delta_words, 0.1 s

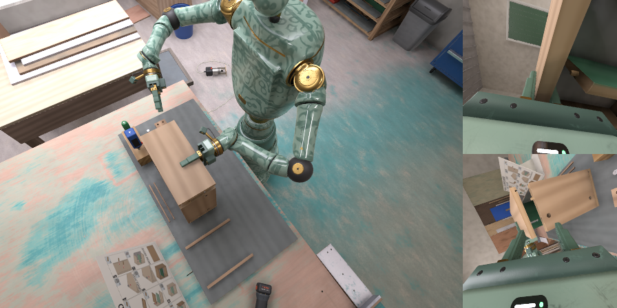R -267 853 637, 21 47 -86, -11 88 46, 60. L -143 860 382, -83 -1 -56, -1 100 0, 16. Base. Camera 1183, 3 89 45, 100 -4 0

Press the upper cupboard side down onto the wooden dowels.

R right 0 L up 1 tipaway 0 close 16
